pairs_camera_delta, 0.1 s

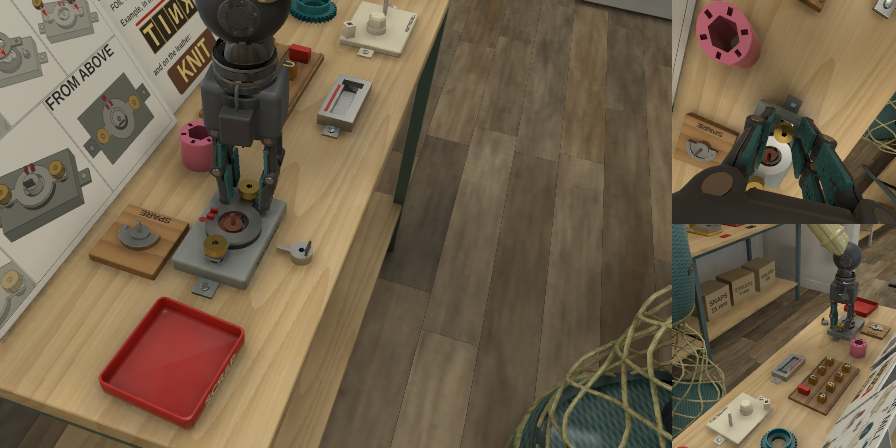R -101 -49 742, -8 68 73, 99 16 -4, 33. Camera 567, 8 -68 -73

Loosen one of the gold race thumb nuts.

position x=+0 y=-1 z=+0 rotation rx=-2.1 ry=+17.4 rz=+18.5 grip=-33
